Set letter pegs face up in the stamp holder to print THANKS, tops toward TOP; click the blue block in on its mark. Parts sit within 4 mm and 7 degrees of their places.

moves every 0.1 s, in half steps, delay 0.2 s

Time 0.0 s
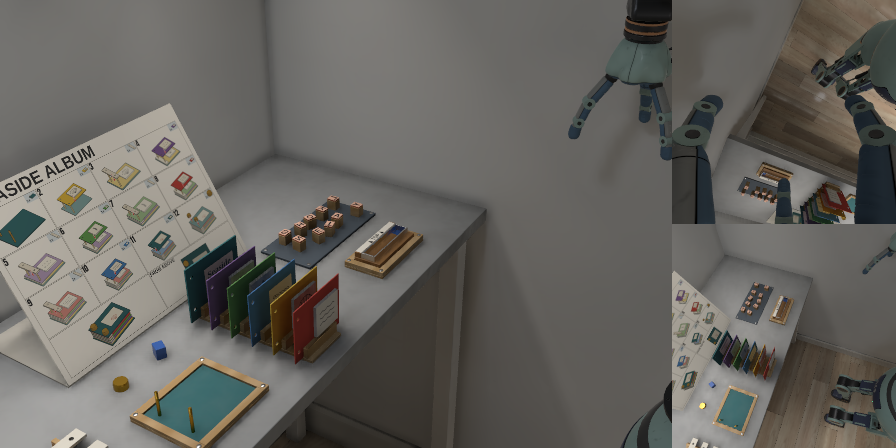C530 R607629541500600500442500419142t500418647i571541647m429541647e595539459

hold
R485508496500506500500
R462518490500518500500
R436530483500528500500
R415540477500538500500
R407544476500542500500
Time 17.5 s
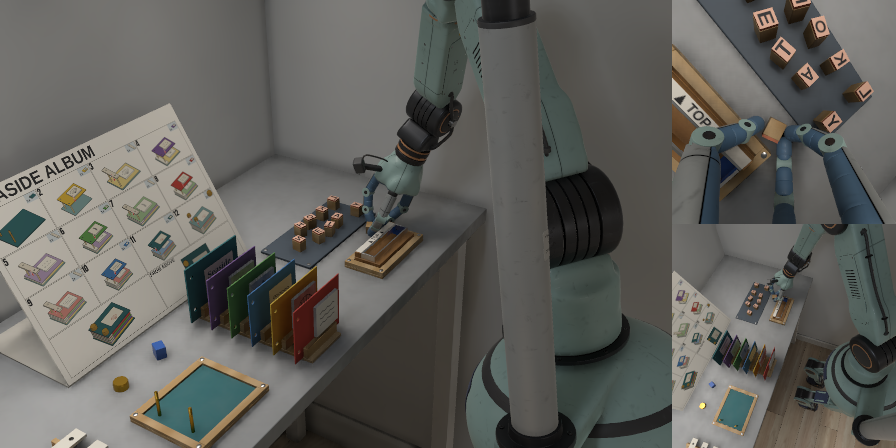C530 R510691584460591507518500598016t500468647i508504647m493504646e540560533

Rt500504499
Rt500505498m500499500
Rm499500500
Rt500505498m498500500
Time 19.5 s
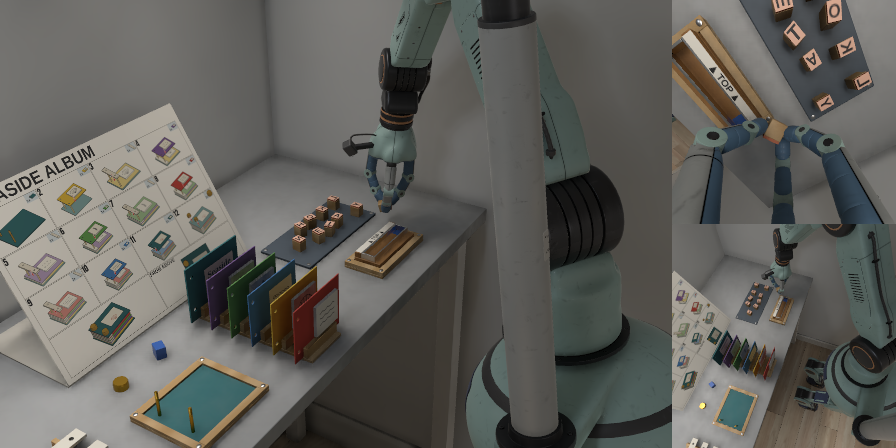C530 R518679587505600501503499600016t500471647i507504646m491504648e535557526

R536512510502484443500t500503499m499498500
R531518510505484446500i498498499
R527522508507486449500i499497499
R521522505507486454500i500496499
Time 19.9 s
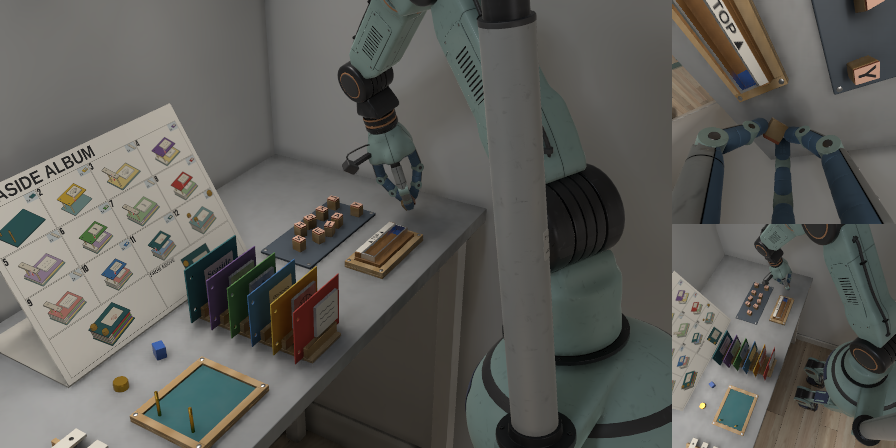C530 R526680589540592505492498600016t500471647i506505647m490504648e527564530

R514524503508488458500
R508522502505490468500
R504518499504494478500
R502508499504496488500
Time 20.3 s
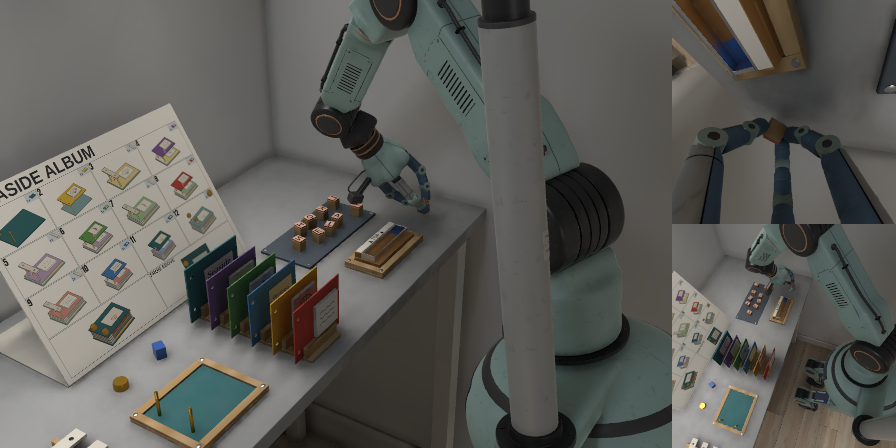C530 R531685591566574513483498598016t500471647i506504647m490503648e519573533

R502502499
hold
hold
hold
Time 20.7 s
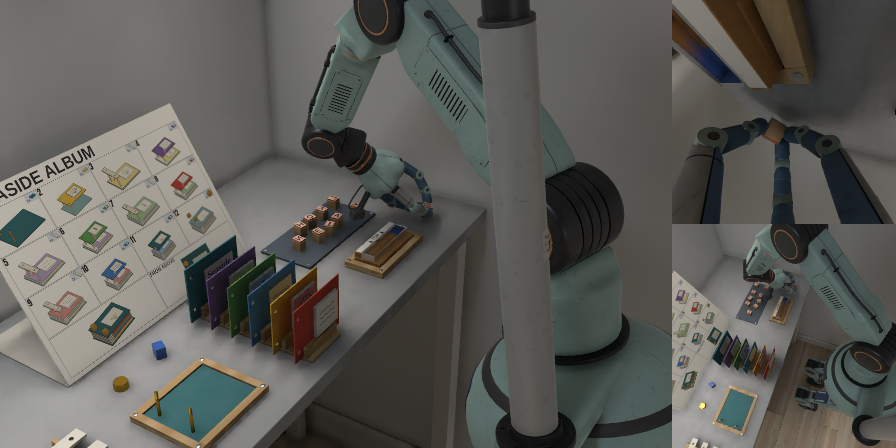C530 R532686591571568516480497598016t500471647i506504647m490503648e517575534

hold
R500510500
R500520500
R500518500
R500512500
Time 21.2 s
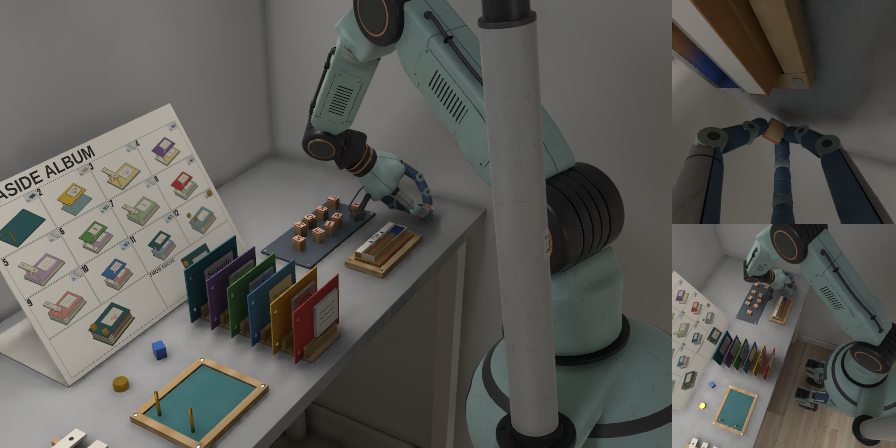C530 R532689591571568516480497598016t500471647i506504647m490503648e516577535

R500508500
hold
hold
Rt500496500i502501500m500504500
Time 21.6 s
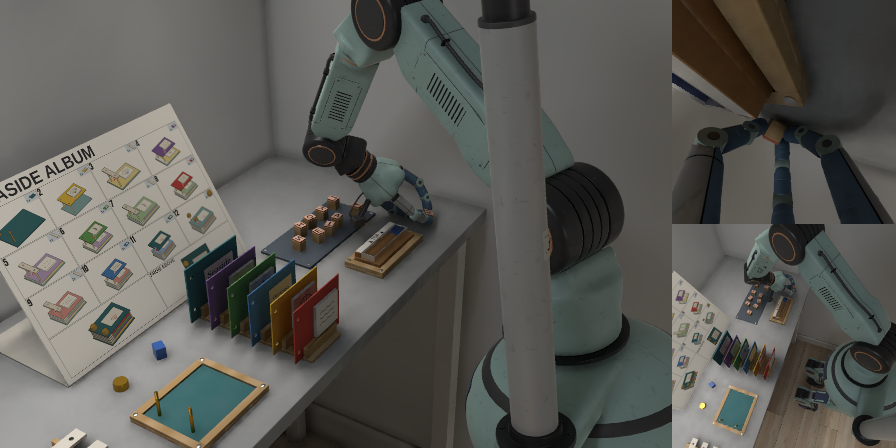C530 R532690591571568516480497598016t500471647i506504647m490503648e516578535

Rt500497499
Rm500505500
Rt500496500i502501500m499502500
Rt500496500i502501500m499500499
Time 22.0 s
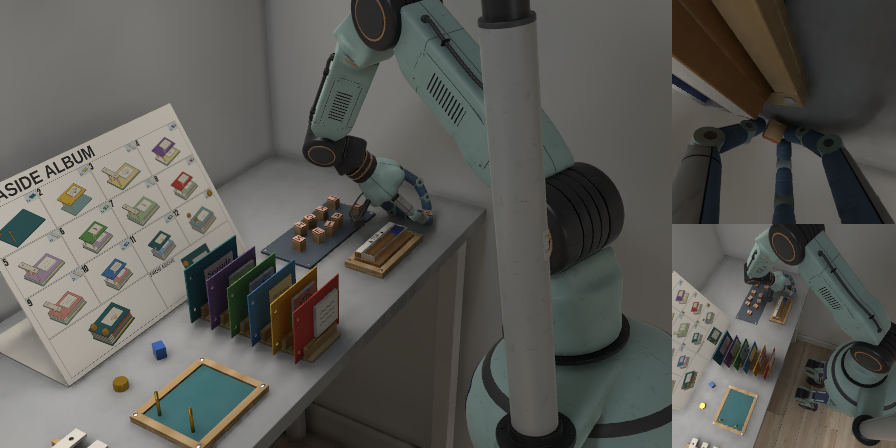C530 R532690591571568516480497598020t500468646i508505647m490507648e516578535

Ri502501500m500498499
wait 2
Ri502500500
hold
Ri503500501
hold
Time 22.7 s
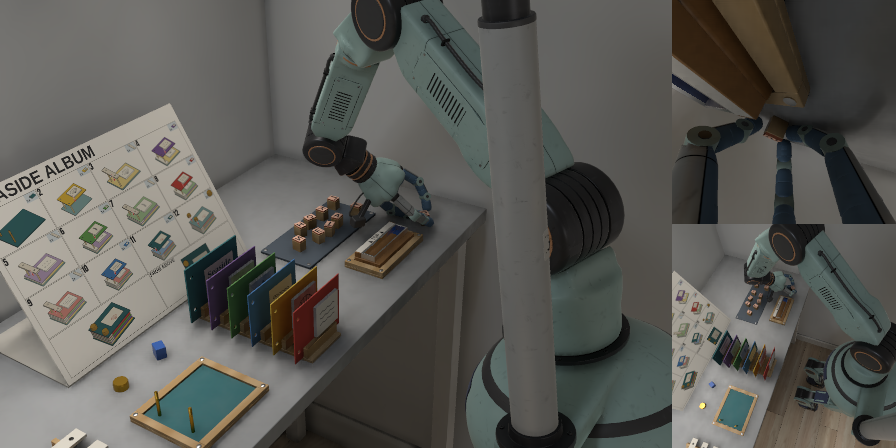C530 R532690591571568516480497598024t500464646i510506646m490506647e516578535

hold
R498496501
R499490503
R499484503i500500501
R500480500498500501500i499500500
R500478500497500507500
R503478501496500515500
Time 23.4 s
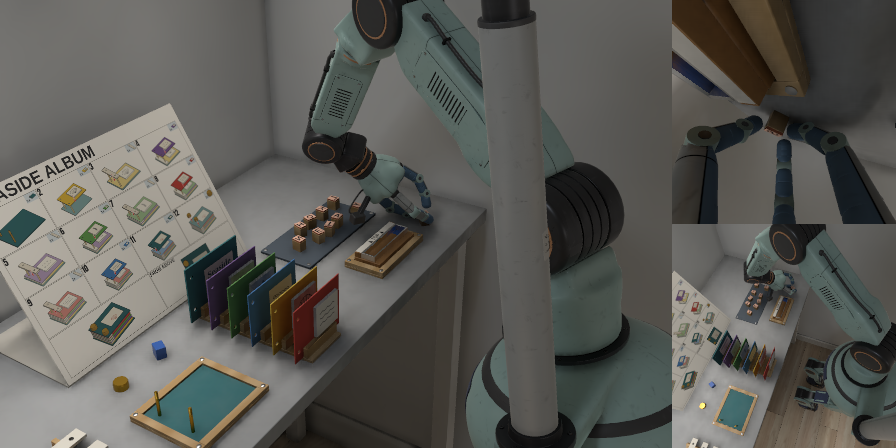C530 R532687591571569516480497598025t500464646i512506648m490506647e517576534

R504482499494502526500i499500499
R506488498491502537500
R507492500489502544500
R508494502487500545500
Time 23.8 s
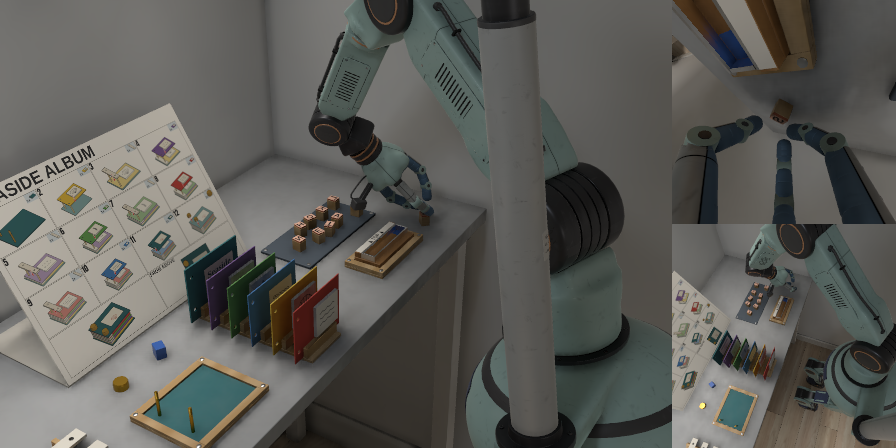C530 R532683591557581513481498598024t500464646i510506647m490506647e524567531

R507498503488500547500
R507500503490502546500
R506500501490500543500
R506502501490500538500
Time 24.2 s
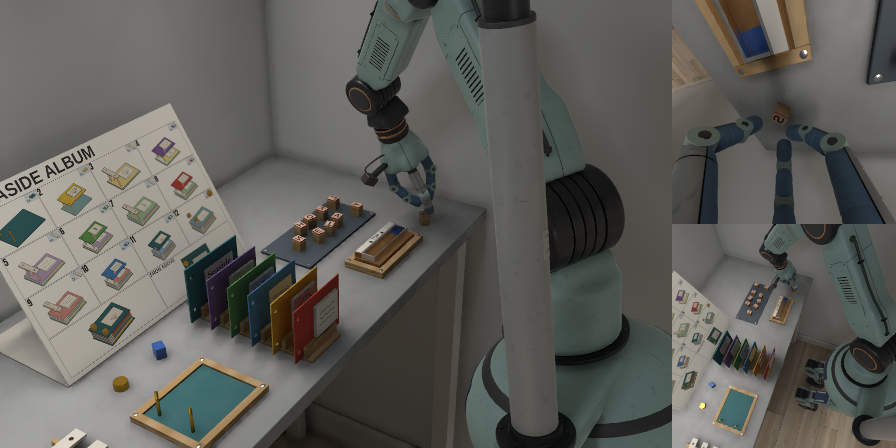C530 R533683591530595506481500598024t500464646i510506646m490506647e535560530

R506502501493500532500
R504502502494500523500
R500502500496500512500
hold
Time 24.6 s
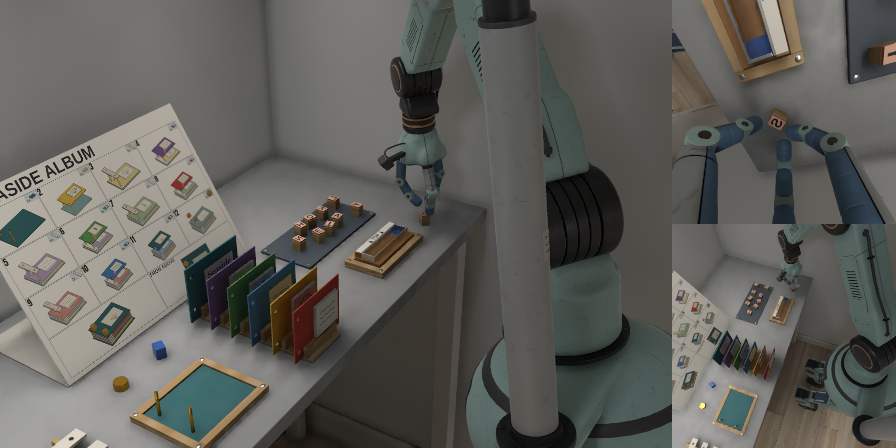C530 R533684591504600501481500598024t500464646i510506646m490506647e541559531

hold
R500500500
hold
R500510500501500502500
R497520499
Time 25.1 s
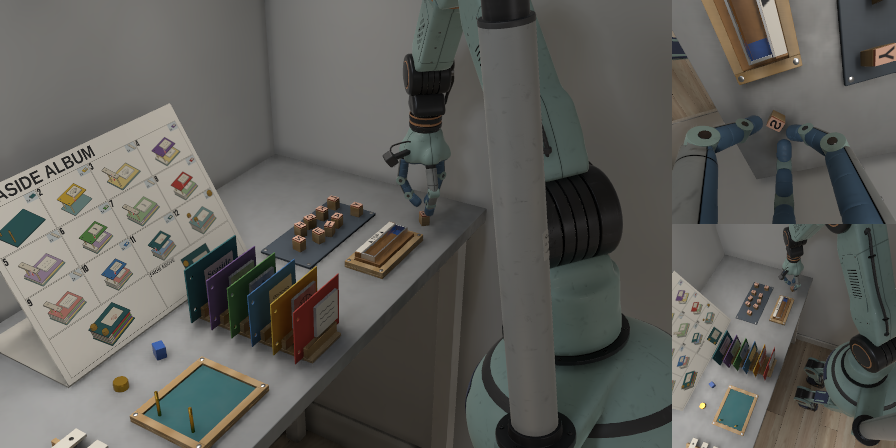C530 R533684591500600499481501598024t500464646i510506646m490506647e542559531

R497522499
R498520501
R500512500
hold
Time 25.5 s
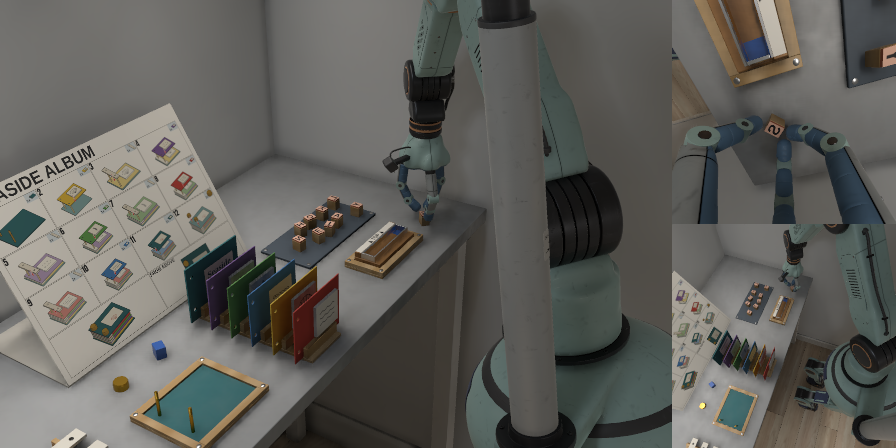C530 R533688591500600500482500598024t500464646i510506646m490506647e541561533

hold
Rt500503501i498499500m502499500
hold
Rt500503501i498499500
Rt500505500i498499500m502498500
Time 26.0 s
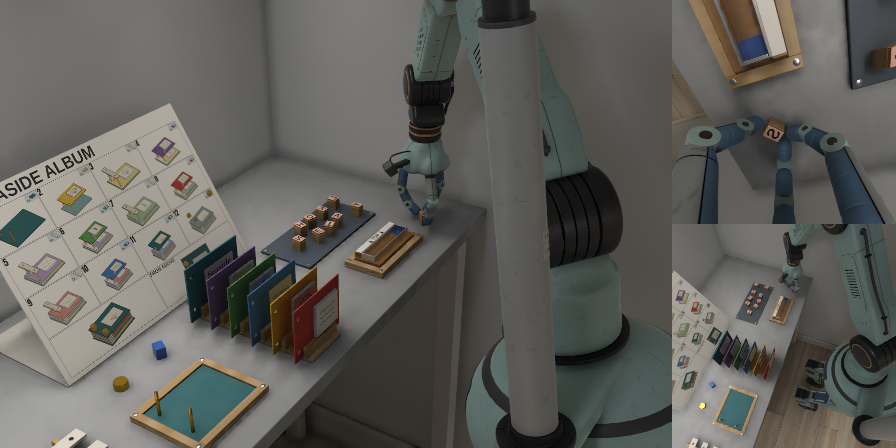C530 R533689591500600500481500598021t500466647i509505646m491506647e541561533

hold
R500502500
Rt500503499
Rt500504499i499499500m502499499
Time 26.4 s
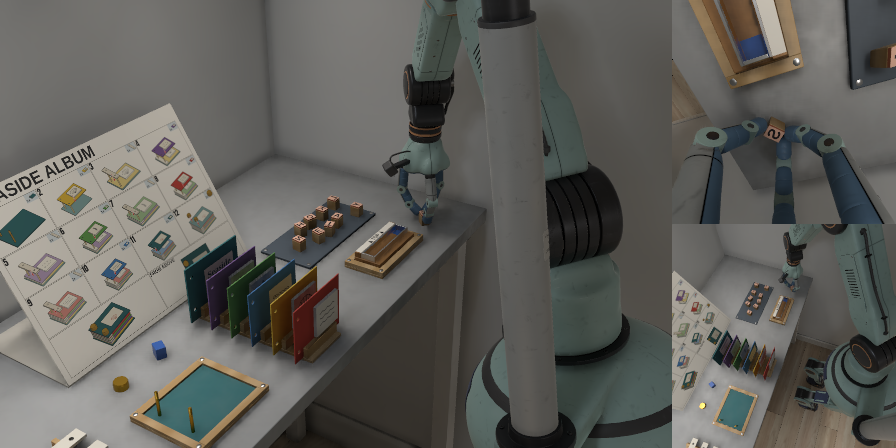C530 R533689591500600500481500598016t500470647i508504647m492504647e541561534

Rt500505499i498499500
Rt500506498
Ri498498499
Ri498497498
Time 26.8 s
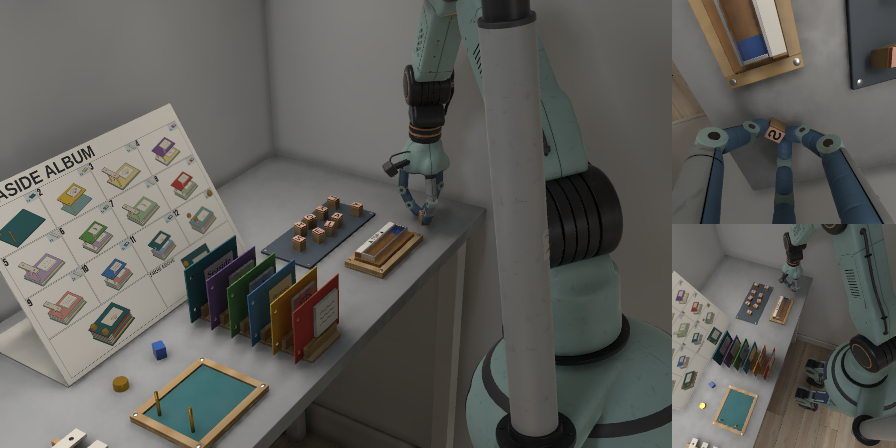C530 R533689591500600500481500598014t500472646i507505647m493505647e541561534

R500498500i498496498m501497499
R500486500
R500470500
R500460500
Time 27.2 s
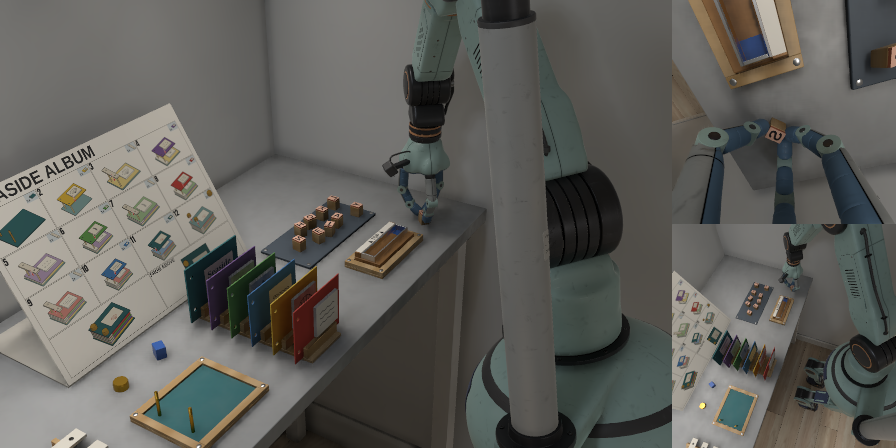C530 R533688591500600500481500598014t500472646i507505647m492505647e541560533

R498458497500504500500
R492458484500524500500
R483462468500550500500
R475476452500576500500
